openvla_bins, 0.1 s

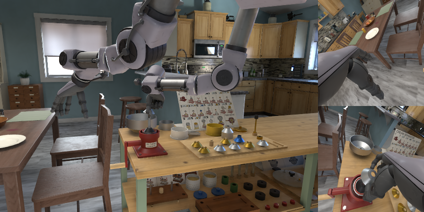R -47 36 1090, -21 96 20, 22 -15 96, 29, tips 16 16 109, 24 76 110, 5 44 68, -12 41 60, -27 38 55. L -328 31 857, -1 98 19, 89 9 -45, 96, tips 15 12 123, 26 -105 124, 5 -106 125, -16 -106 122, -40 -102 103. Base. Camera 1241, 0 -98 -19

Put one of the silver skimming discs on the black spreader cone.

127 131 128 128 128 128 37 128 128 128 128 128 128 128 128 128 128 128 128 128 128 128 128 128 128 128 128 128 255 128 128 128 128 128 128 128 128 128 128 128 128 128 128 128 128 128 128
